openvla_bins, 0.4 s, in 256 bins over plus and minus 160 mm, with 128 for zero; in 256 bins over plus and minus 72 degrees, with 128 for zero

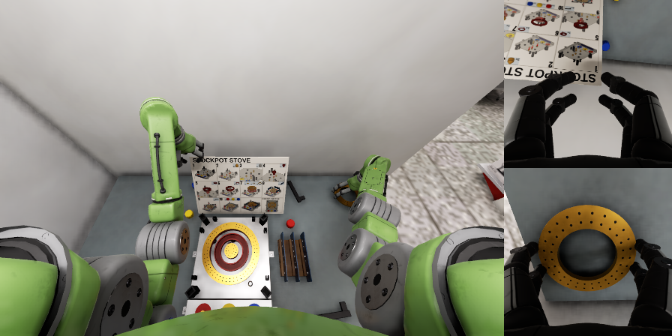R 503 134 907, 0 57 82, -100 0 0, 126, tips 19 -74 144, 18 70 145, -18 71 145, -18 -72 145. L -232 -46 666, -1 32 95, -100 6 -3, 34, tips 19 25 146, 18 -25 147, -18 -25 147, -18 25 146. Base. Head 0 55. Camera 840, 0 -57 -82

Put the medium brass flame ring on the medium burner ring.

128 128 128 128 128 128 223 128 142 133 128 95 129 128 95 129 128 161 130 128 128 128 128 128 128 69 128 128 128 128 128 128 128 128 128 128 128 128 128 128 128 128 128
